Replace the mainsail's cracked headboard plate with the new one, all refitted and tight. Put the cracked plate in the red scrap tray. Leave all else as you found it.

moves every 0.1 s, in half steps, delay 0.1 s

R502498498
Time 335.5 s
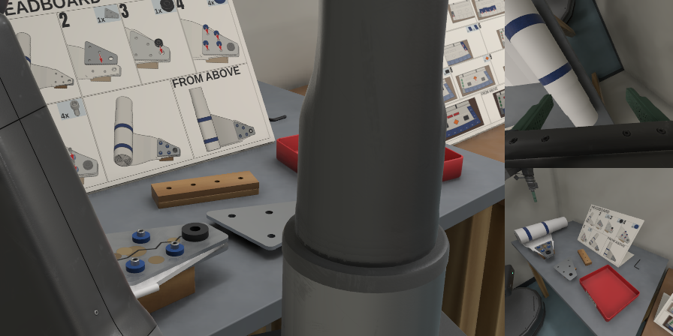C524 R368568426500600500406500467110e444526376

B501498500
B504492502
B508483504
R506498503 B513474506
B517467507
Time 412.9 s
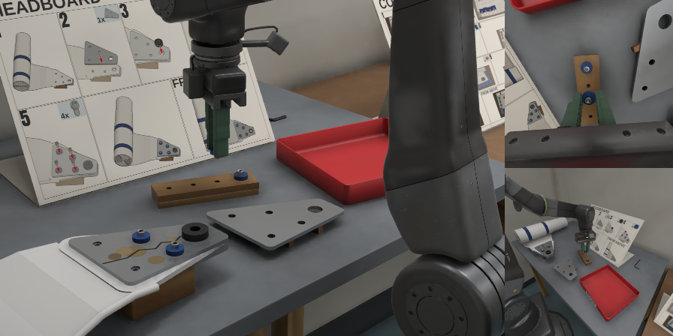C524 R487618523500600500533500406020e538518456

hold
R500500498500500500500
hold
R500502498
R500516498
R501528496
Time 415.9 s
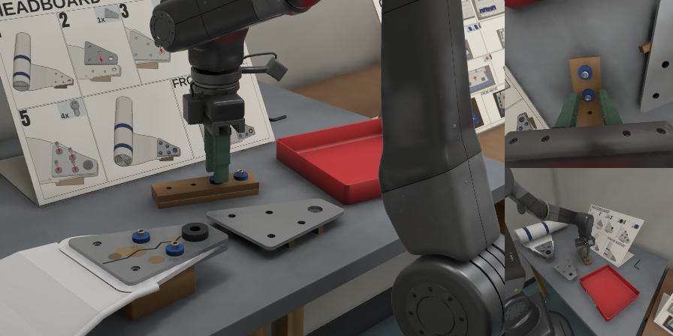C524 R487625522500600500533500405031e535519458

R492434446500572500500
R490458430500594500500
R489480422500606500500
R489490420498610500500
R489492422498610502500
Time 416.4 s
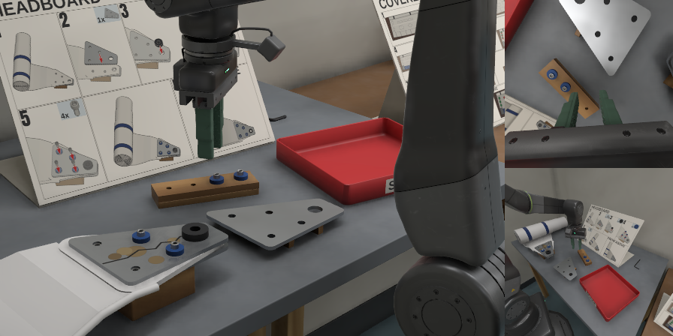C524 R485611507500600501464501407031e545516447

R487494421500610502500
R487494419500612500500
R487494419498612500500
R489494422498612502500
R489494422498610502500
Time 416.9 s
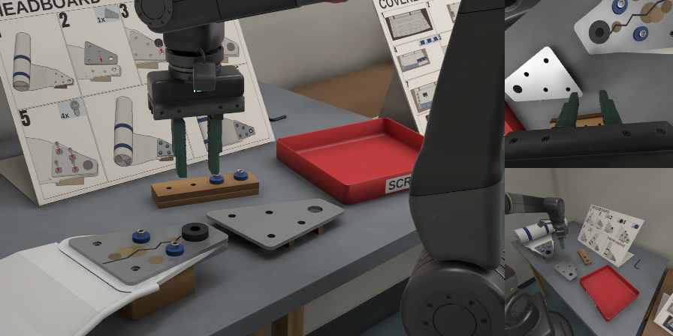C524 R482609486500600501401500484031e554515440

R489494422498610502500
R489496422498608500500
R489498424498606500500
R488500428500602502500
R490508440500586502500
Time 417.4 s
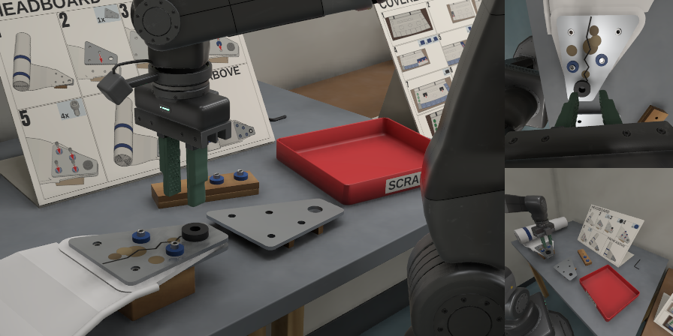C524 R479608464500600500434500575031e561515439

R494522461498556500500
R497526481498528500500
R499514494
hold
hold
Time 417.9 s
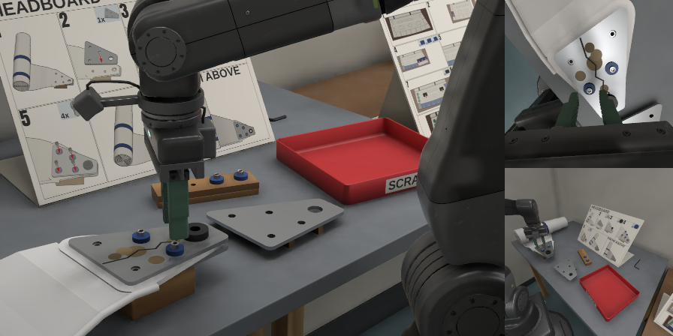C524 R477612455500600500475500597031e560515440

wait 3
R500502502
hold
R500500502500502500500
hold
hold
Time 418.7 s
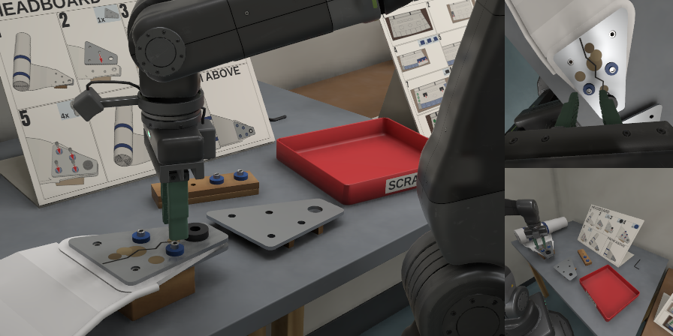C524 R477612455500600500475500597031e560515440

R500514500500498500488
R500526500
R500528500
R500520500
hold
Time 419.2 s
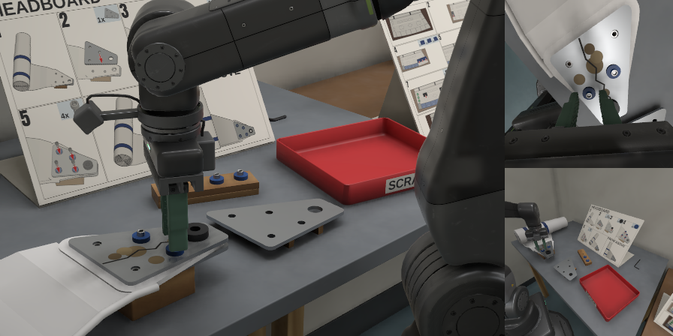C524 R477617455500600500474500597020e558515440

R502502502
hold
hold
R500500500
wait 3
R502500500498500500482
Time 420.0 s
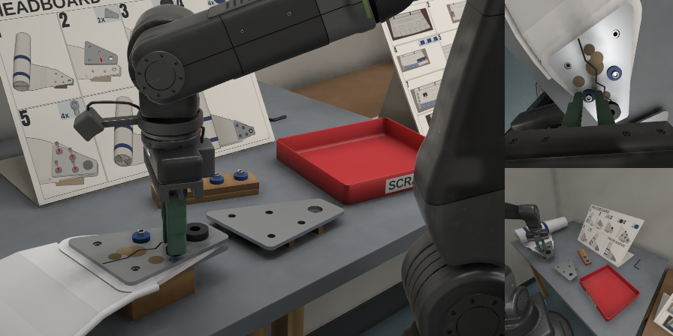C524 R477618455500600500474500597019e557515440

hold
hold
hold
hold
hold
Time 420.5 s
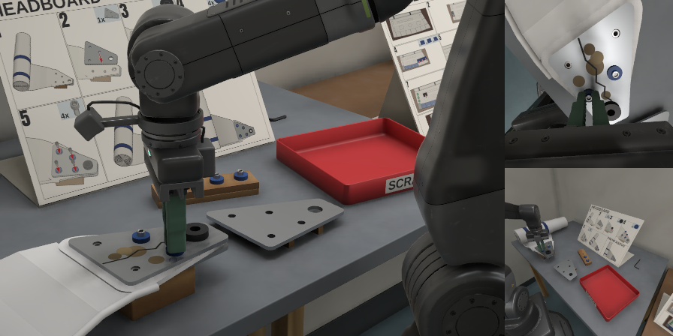C524 R477618455500600499474501597008e557515440

R500500500500474500500
R500498500500426500500
R500498500500394500500
R500498500500384500500
R500500500500382502500
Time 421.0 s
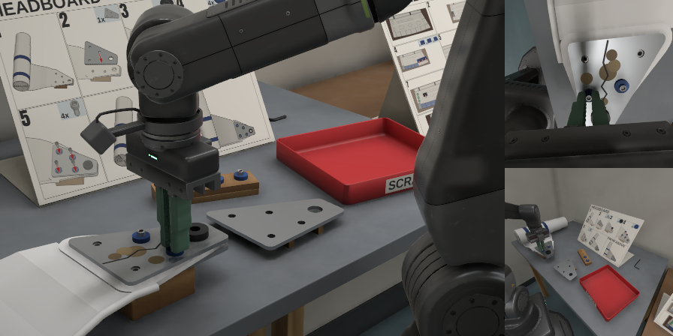C524 R477618455500600500426501567008e556515440

R500498500500380502500
R500498500500380500500
R502498500500382500500
R502498500500382500500
R502498500500382500500
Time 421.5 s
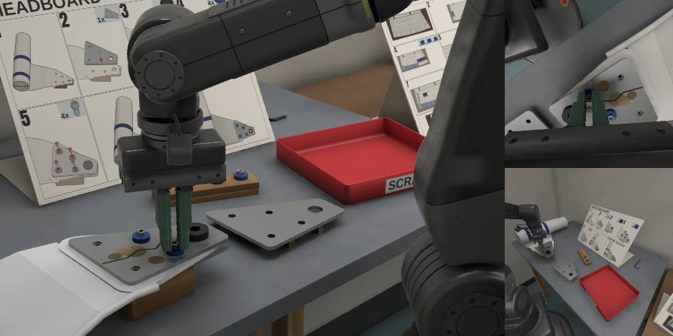C524 R477618455500600500407500463008e557515440

R502498500500382500500
R502498500500380500500
R502498500500380500500
R502498500502382500500
R502498500502382500500
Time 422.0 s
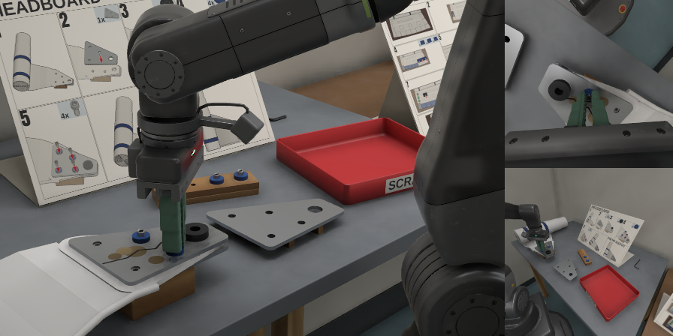C524 R477618455500600500493500400008e557515440

R502498500500382500500
R502498500500382500500
R502500500500382500500
R502500502500382500500
R502500502502380500500
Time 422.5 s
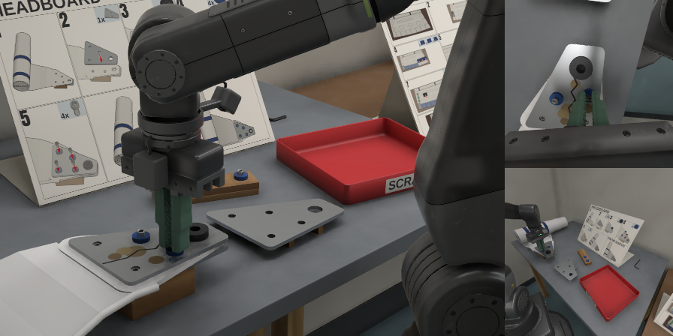C524 R477618455499600500586500449008e557515440

R502500502502380500500
R502498502502382500500
R502498502500382500500
R502498502500382500500
R500498502500382500500
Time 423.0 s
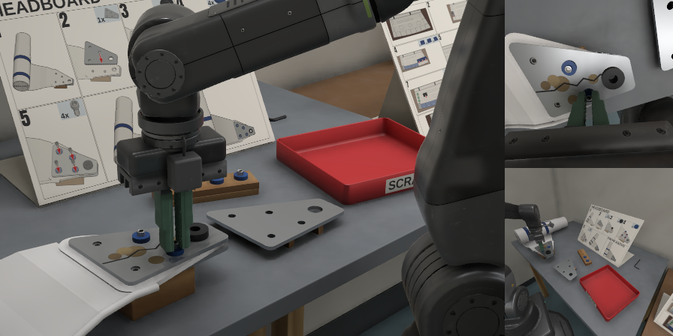C524 R477618455500600500583500555008e557515440

R500500502500382500500
R500500502500408502500
R500500502500454502500
hold
hold
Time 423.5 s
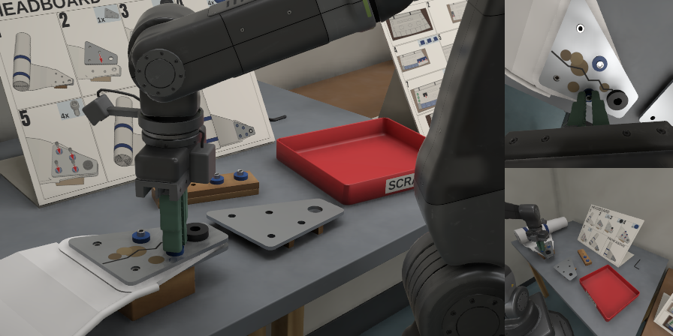C524 R477618455500600499523501597008e557515440

R500500500500500500510
hold
hold
hold
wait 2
R502498502500508500500
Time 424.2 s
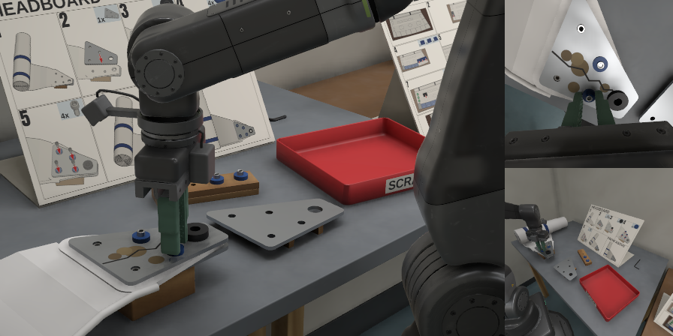C524 R477618455500600499523501597018e557515440

R502498502500550500500
R500500500500594500500
R500500500500614500500
R502500500500618500500
R502500500500620500500
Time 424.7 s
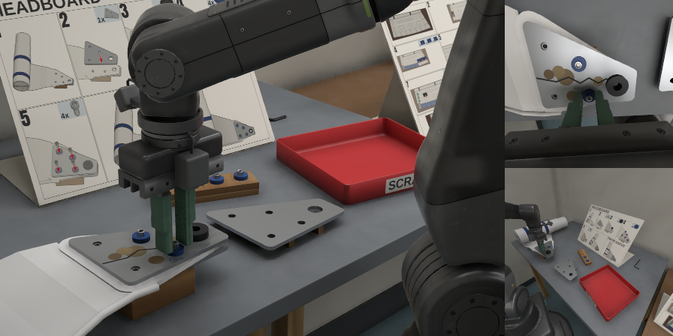C524 R477618455500600500580501560018e557515440

R500500500500620500500
R500500502500618500500
R502500502500618500500
R502500500500620500500
R500498500500618500500
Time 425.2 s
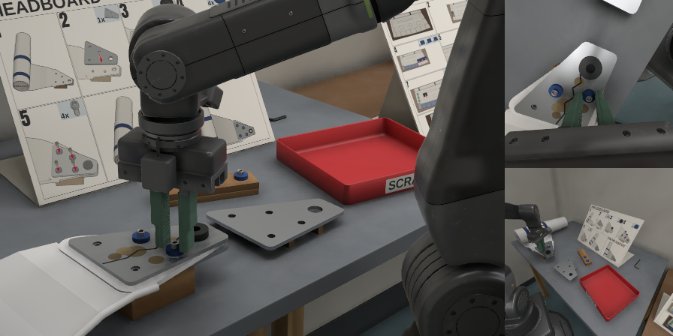C524 R477618455499600500589501455018e557515440

R500498500498618500500
R502500500498620500500
R502500500500620500500
R500500500500618500500
R500500500500618500500
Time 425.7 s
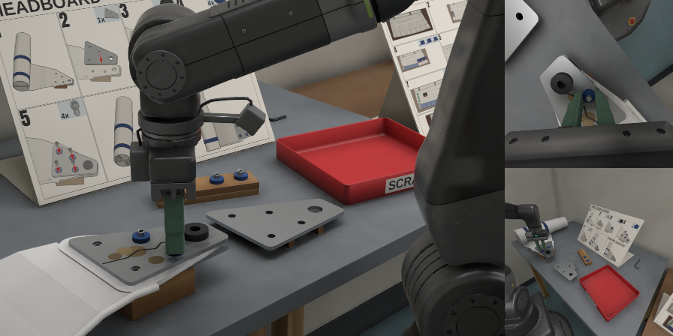C524 R477618455500600500498500400018e557515440

R500500502500618500500
R502498502500618500500
R502498500498618500500
R500500500500620502500
R500500500500620500500
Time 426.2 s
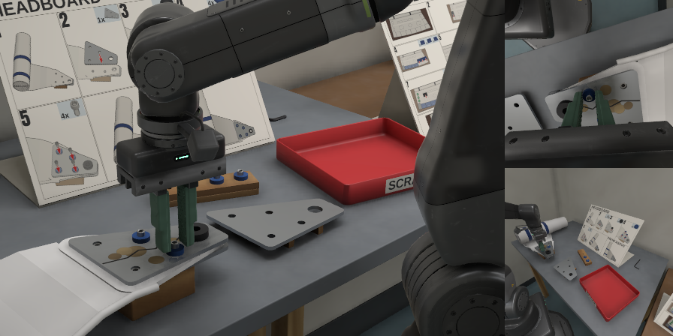C524 R477618455500600500410500457018e557515440

R502500500500618500500
R502500500500618500500
R500500500500618500500
R500500500500618502500
R502500500500620502500
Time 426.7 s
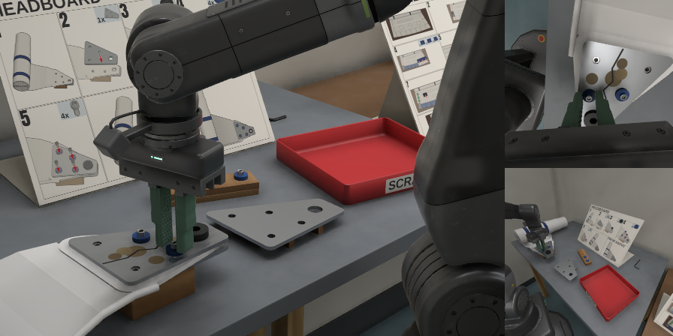C524 R477618455500600500422500562018e557515440

R502498500500612500500
R500498502500568500500
R500500502500524500500
hold
hold
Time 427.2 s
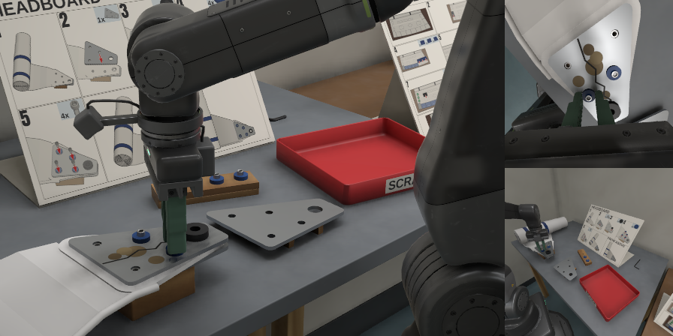C524 R477618455500600500476500597018e557515440

R500500500500500500482
hold
hold
hold
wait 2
R502498500500490500500
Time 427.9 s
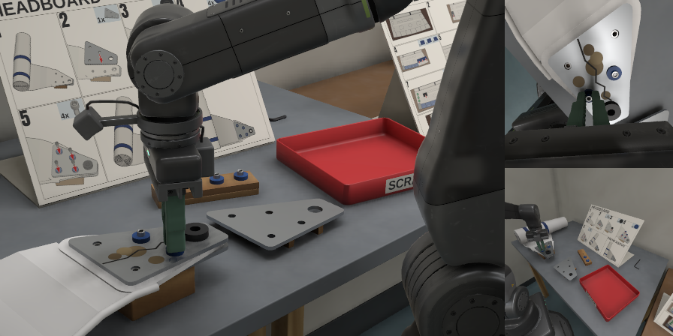C524 R477618455500600500476500597009e557515440

R502498500500450500500
R502498500500406500500
R502498500500386500500
R502498500500382500500
R502498500500382500500
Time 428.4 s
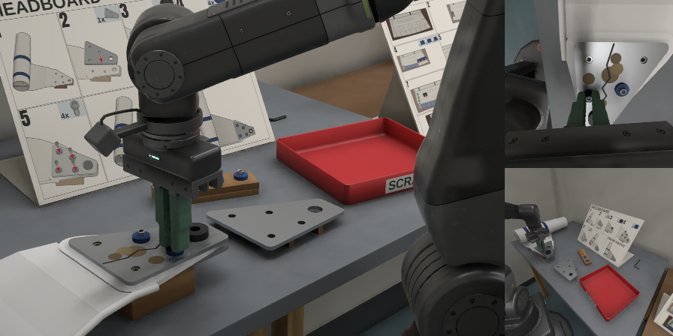C524 R477618455500600500419500559009e557515440

R502498502500382500500
R502498502500382500500
R502498502500380500500
R502498502500380500500
R500498502500382500500
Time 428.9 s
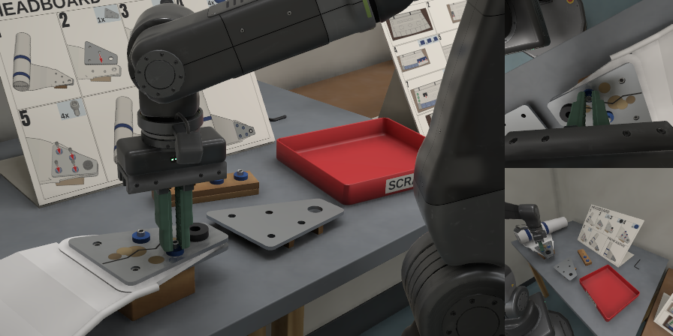C524 R477618455500600500412500453009e557515440

R500498502500382500500
R500498502500382500500
R500498502500382500500
R500498500502380500500
R500498500502380502500
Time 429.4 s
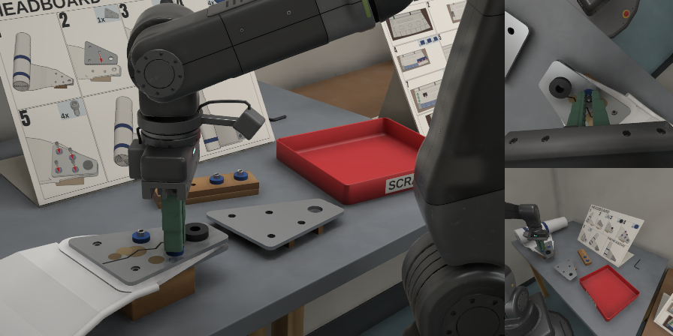C524 R477618455500600500503500400009e557515440

R500498500500382502500
R500498500500382500500
R500498500500382500500
R500498500500382500500
R500498500500380500500
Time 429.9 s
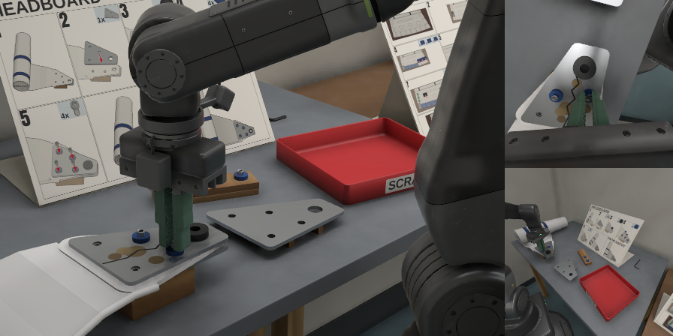C524 R477618455500600500591500459009e557515440

R500498500500380500500
R500498500500382500500
R502498500500382500500
R502498500500382500500
R502498500500382500500
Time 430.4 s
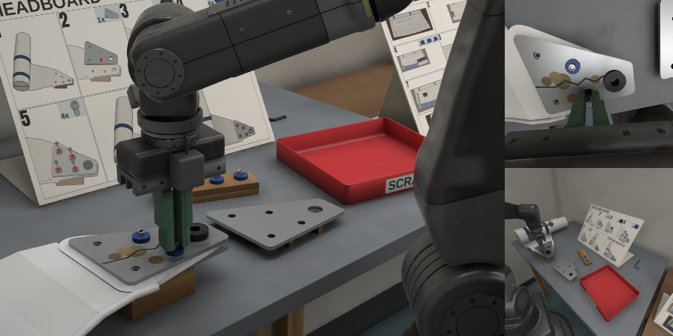C524 R477618455500600500577500564009e557515440

R502498500500388500500
R502498500500430500500
R502498500500476500500
hold
hold
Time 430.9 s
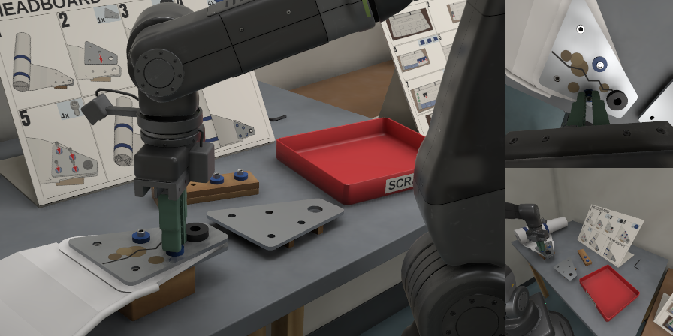C524 R477618455500600500523500597009e557515440

R502500500500500500510
R502500500500500500509
hold
hold
R500498500500526500500
R500498500500574500500
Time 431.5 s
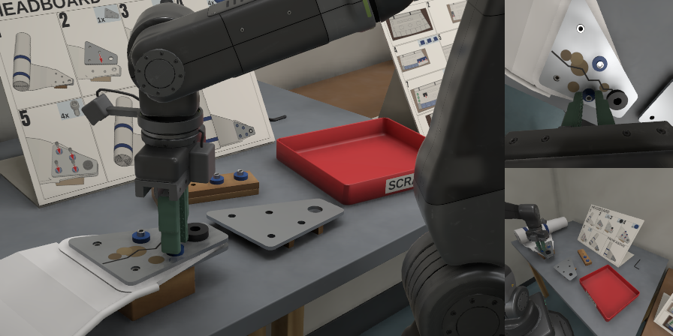C524 R477618455500600500525500597018e557515440

R500500500500608500500
R502500502500618502500
R502500502500618500500
R502500500500618500500
R500500500500618500500
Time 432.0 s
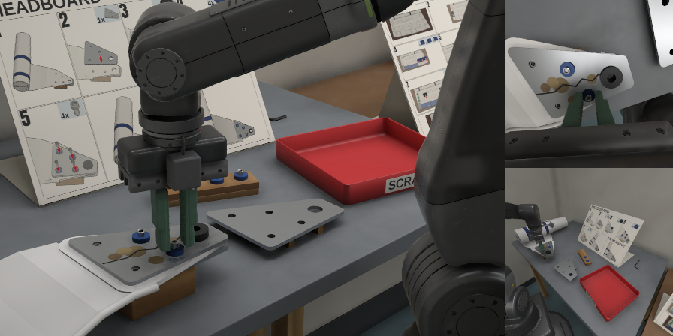C524 R477618455500600500595500530018e557515440

R500498500500618500500
R500498500500620500500
R500500500500620500500
R502500502500618500500
R502500502500618500500
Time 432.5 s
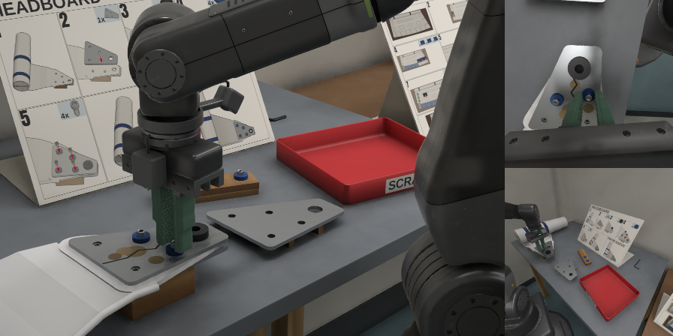C524 R477618455500600500569501428018e557515440

R502500500500618500500
R500500500498618500500
R500500500500618502500
R502500500500620500500
R502498500500620500500
